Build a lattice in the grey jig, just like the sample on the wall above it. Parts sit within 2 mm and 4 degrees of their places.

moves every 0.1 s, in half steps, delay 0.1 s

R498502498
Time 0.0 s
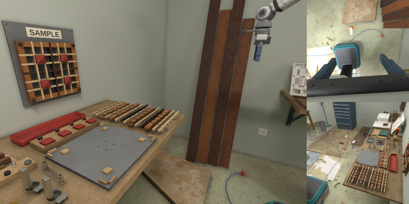C519 R646516480500600500547500588110e689421403

R493502487498502498500
R487502470496504496500
R477500449495508493500
R467500430493512491500
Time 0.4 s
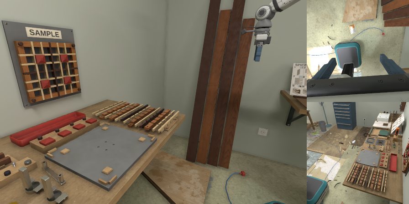C519 R644516475502600498549501587110e689421402

R459502413489516487500
R450504400488518485500
R447502392486520484500
R447502390486520484500
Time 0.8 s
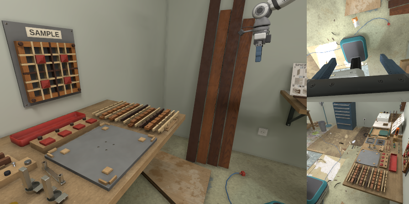C519 R635516457511599490559502580110e687421399

R447502390486520484500
R445502390486520484500
R446500388483520486500
R446500388483520486500
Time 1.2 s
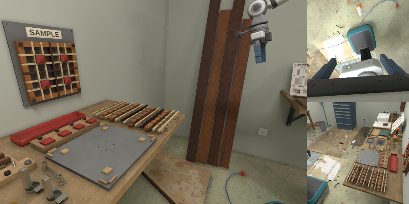C519 R625516435520596478570502571110e682421397

R449500396485518486500
R454502407487516487500
R462502424489514489500
R470502441491512493500
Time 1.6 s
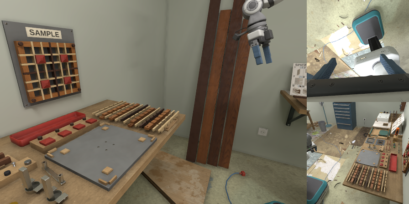C519 R616516417526591468578500563110e676423396

R480502462494508495500
R490502481
R497502494498500500500
hold
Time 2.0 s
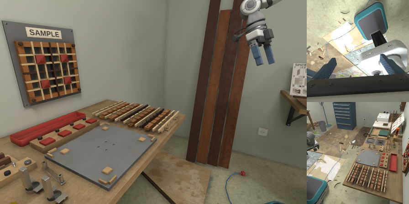C519 R614515412526590465580500560110e674423396

hold
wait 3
R496504496
hold
hold
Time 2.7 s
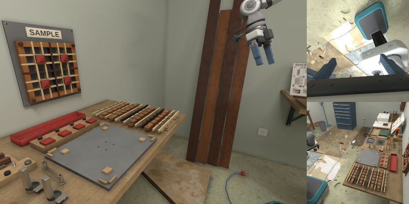C519 R614516412526590465580500560110e674423396

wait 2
B500500505
B500500513
B500500524
B500500537
R498502496 B500500550
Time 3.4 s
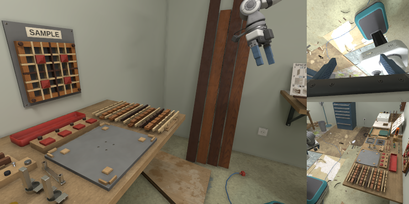C519 R613516410527590465578500562110e673423395

B500501562
R498502496 B500501573
B500502582
R498502496 B501502593
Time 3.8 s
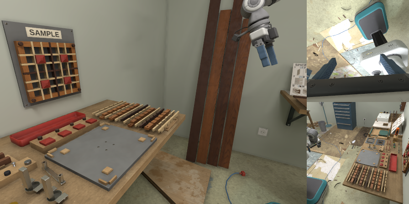C519 R611516398531590469571500571110e672423390

B501503601
B501503608
R500502498 B501505612
B501506617
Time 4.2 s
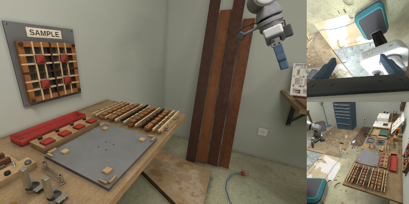C519 R609515378536590476555500584110e670423382

R498504496 B500506621
B500508622
R498502496 B502511620
B498514626
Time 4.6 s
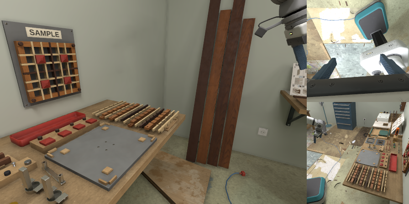C519 R613514355540590485535500594110e667423375

R474514499 B494517636
B491519644
R517494494 B490521643
R533482512 B497533609
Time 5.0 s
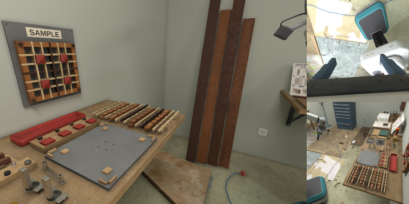C519 R617517333545589497508500600110e670423367

B501537590
R496510481 B501528557
R500494522 B501528550
B501531543
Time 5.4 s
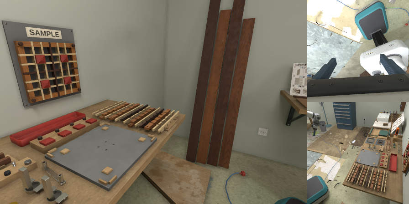C519 R633515313543590506485501599110e675423357

B499530542
R500502502 B498530541
B499532530
R501504492 B499533518
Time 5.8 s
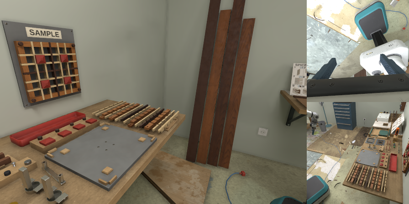C519 R638515305543590510476501597110e676423353

hold
B501533498
R500502498 B505533490
B510532478
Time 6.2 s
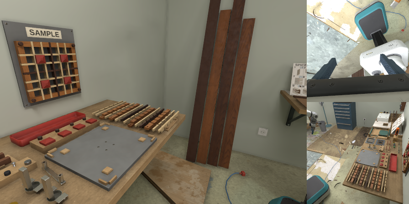C519 R641515302542590512472501596110e676423351

B515532466
R500502500 B519531455
B523530443
R498504498 B526529433
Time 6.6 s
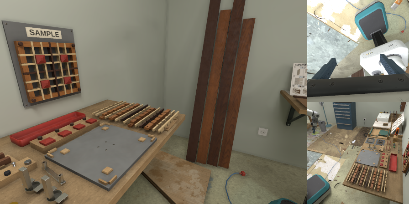C519 R634516297542590512473500596110e669423347

B530527425
B534525418
R502502500 B539523412
B549524407
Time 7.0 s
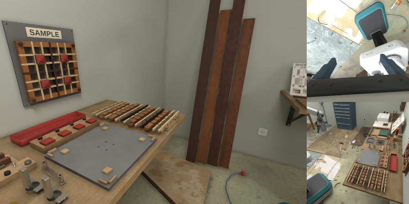C519 R618516296543590508481500598110e657423344

R499502508500502500500 B555524401
B558524397
B555526400
B554524393
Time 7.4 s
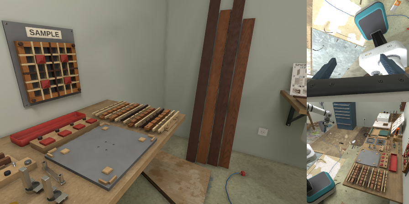C519 R588517299545589502495500600110e635423340

B554522385
R531492489 B553516390
B551510387
B550508383
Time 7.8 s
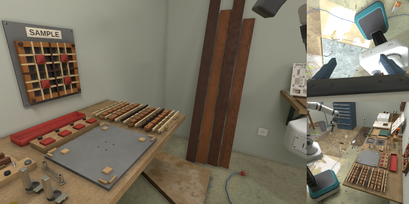C519 R564515304543590495512500599110e613423337

R495504493 B554508386
B558503389
B558500390
B555500389
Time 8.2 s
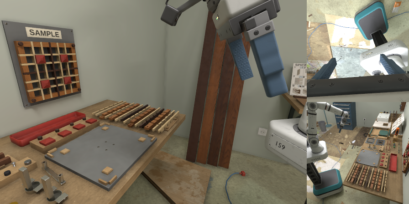C519 R533516315542590487528500596110e589423338

B556496393
B564491396
B558488413
B542491421
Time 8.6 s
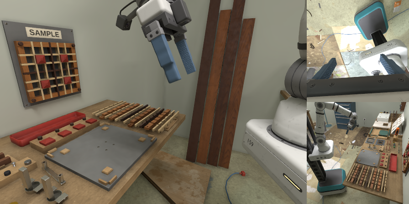C519 R508515337538590478547501588110e568423346

B545488432
B553485440
R519494534 B537489452
B523486464
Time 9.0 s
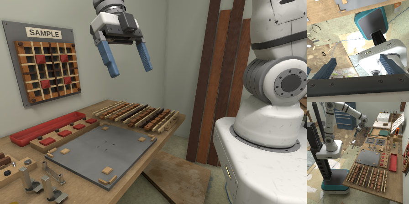C519 R484518359535589471564500576110e556421354

R522488480 B524479498
R476508516498498498500 B523478499
B521479496
B516481502
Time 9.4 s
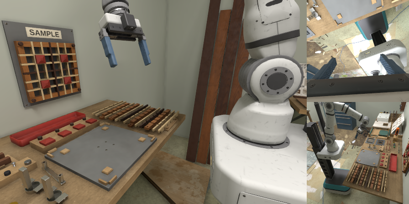C519 R480516368531590468570501571110e541423361

R512494497502500502500 B510480504
B504479511
hold
R499500492
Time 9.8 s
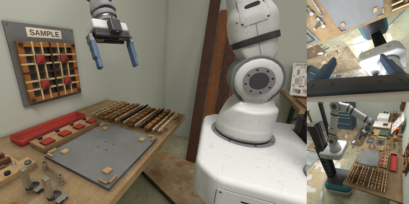C519 R474516370531590469571500570110e537423363

hold
hold
hold
hold
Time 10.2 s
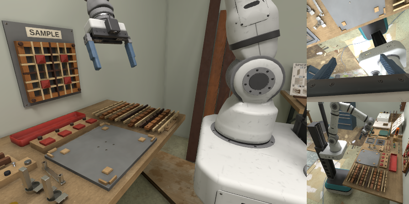C519 R475516368531590469571500571110e537423362

hold
hold
hold
hold
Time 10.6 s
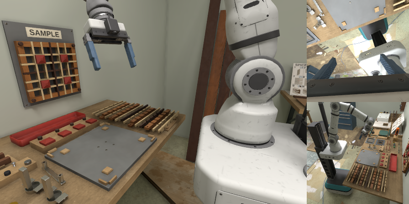C519 R475516368531590469570500571110e538423362

R501508510502506500460 B500500500
R502518522504512500460
R502532538508518501460
R505540549510524501460
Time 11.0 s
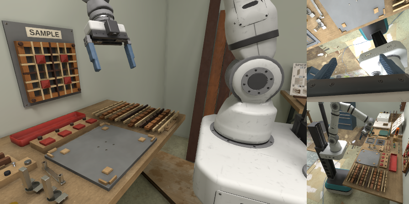C519 R474518371529590469574499567099e537423363

R508548561512532503460
R504556573514536503460
R504560579516538502460
R506562579516540502465
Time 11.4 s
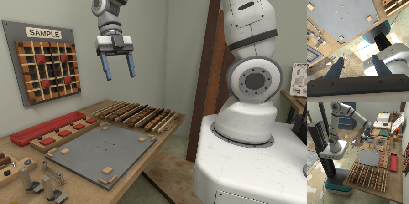C519 R476528384521593471587495549063e535424368

R508562579516540502500
R507562581516540504500
R508560579516538504500
R506560579516538502500
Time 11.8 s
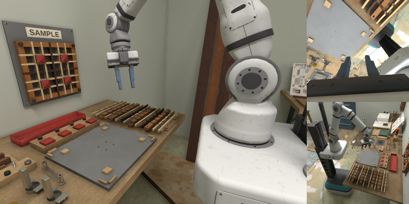C519 R478541399513596476597493523032e532427375

R506560579516540502500
R506562579516540502500
R508560579516540504500
R508560579518538502500
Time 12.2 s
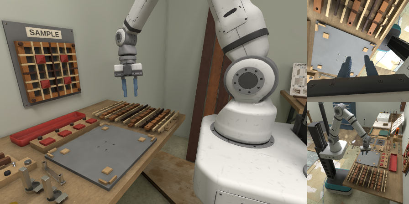C519 R479553415506598484600493495032e527431384

R508560579518538502500
R508560579516538502500
R506554573514536503500
R507548565512530503500
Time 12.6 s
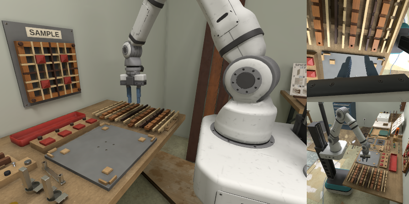C519 R480565431502600493595496468032e523437394

R505536549510524501500
R504526537508518501500
R502514520506510501500
hold
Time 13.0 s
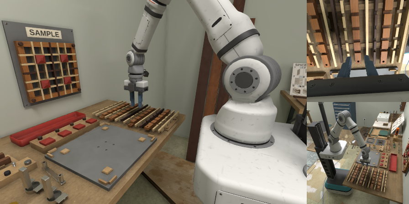C519 R481572440500600499589500454032e521441399

hold
hold
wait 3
R500498500
R502496502
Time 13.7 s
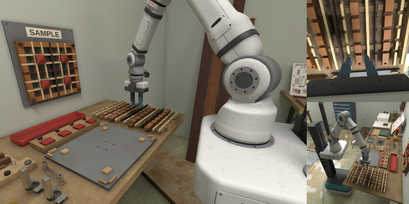C519 R481573441500600500588500453032e522441399

hold
hold
hold
R505514511
R514528524
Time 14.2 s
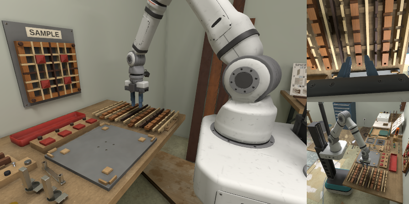C519 R482572441500600500588500453032e522441399

R522544539
R525550545
R525554547
R523552545
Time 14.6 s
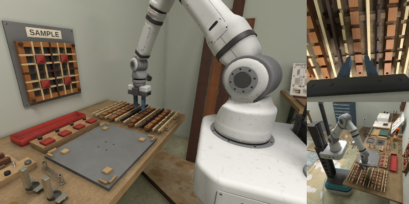C519 R486581448500600500588500453032e520447408

R519548534
R514540522
R507528511
R502518504
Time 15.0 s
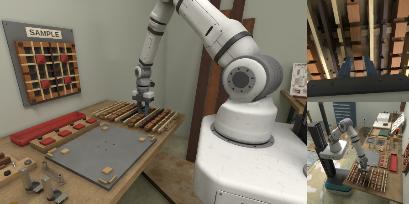C519 R489590454500600500588500453032e519453414

hold
hold
hold
R500500500500500500468
hold
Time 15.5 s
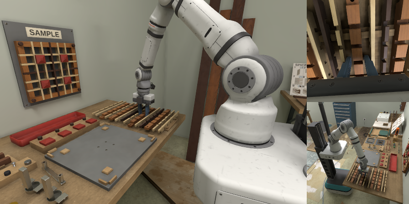C519 R489592455500600500588500453032e519454415

hold
hold
hold
hold
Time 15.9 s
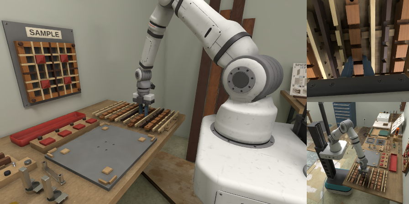C519 R489592455500600500588500453022e519454415

R500492500
R500482500
R500464500
R500444498500498500500
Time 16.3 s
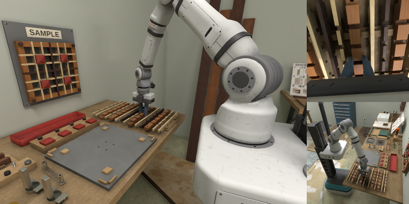C519 R489589455500600500588500453022e520452414

R497438490500490500500
R491446475500476500500
R486466462500466500500
R484484458500460500500
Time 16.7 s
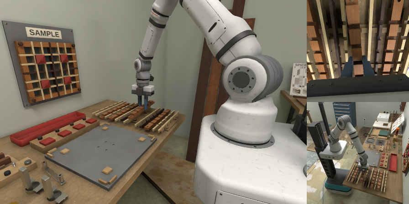C519 R488578451500600500594500466022e523445407

R484494460500458500500
R482500460500458500500
R482498458500458500500
R485500456498458500500
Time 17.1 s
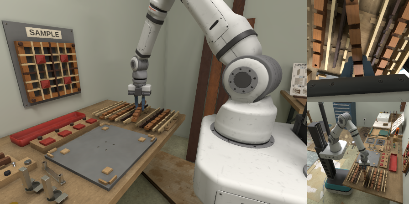C519 R484578442500600500600500494022e521443402

R484498460498458500500
R484500460500460500500
R484500458500460500500
R484500458500458500500
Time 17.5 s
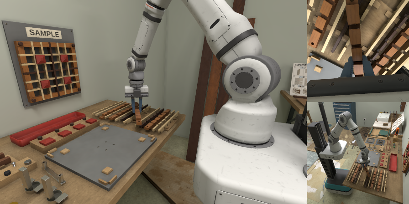C519 R481578434500600500597500523022e519442398

R484498458500458500500
R482498460500458500500
R482498458500460500500
R484500458500460500500
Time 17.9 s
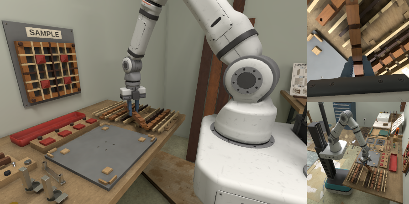C519 R478578426500600500587500550022e517441394

R484500458500458500500
R484500458500458500500
R482504458498458500500
R482508458498460500500
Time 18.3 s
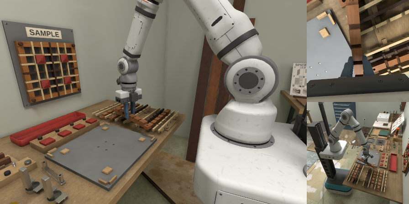C519 R474578418500600500569500573022e514440389

R484514462500462500500
R487520468500468500500
R491526475500476500500
R494530485500484500500
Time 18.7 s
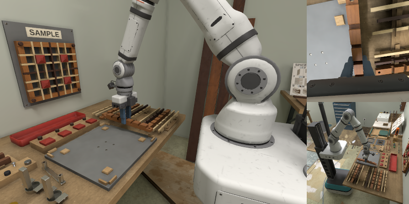C519 R472582411501600500550500586022e510442387

R497524492500492502500
hold
R500502500
hold
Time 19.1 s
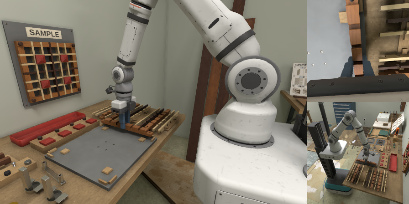C519 R471585410500600500547500588022e508444388

R500500500
hold
R502504500500498498500
R502508500
R500512502
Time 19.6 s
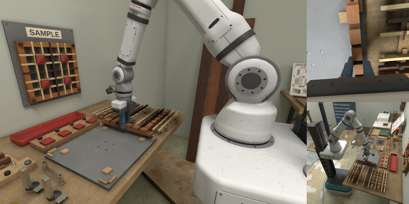C519 R471586410501600500547500589022e507444388

R500512500
R502512500
R502512500
R500512500
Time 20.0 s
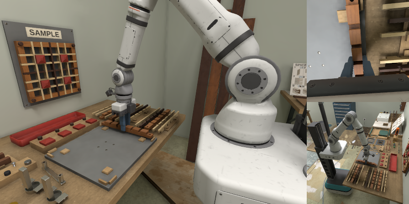C519 R472589410501600500546500589022e506446389

R498510500
R500512500
R500510500
hold
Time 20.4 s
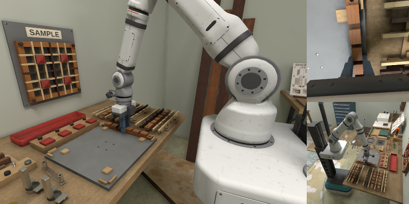C519 R471590410500600500547500588022e505447390

hold
R500500500500500500500
hold
hold
hold
